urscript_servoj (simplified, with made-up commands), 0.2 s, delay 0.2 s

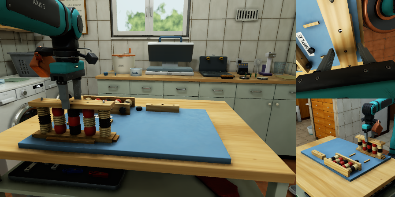R joints -6 -15 108 0 87 -81, 498 46 1018, 0 0 -100, -100 6 0, 62. Camera -37 -218 1180, 96 6 -26, 6 -100 0
servoj([-0.1036, -0.2648, 1.8869, 0.0007, 1.5178, -1.4069])
rq_move(112)

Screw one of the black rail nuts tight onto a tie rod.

servoj([-0.1033, -0.2333, 1.7951, 0.0006, 1.5793, -1.4770])
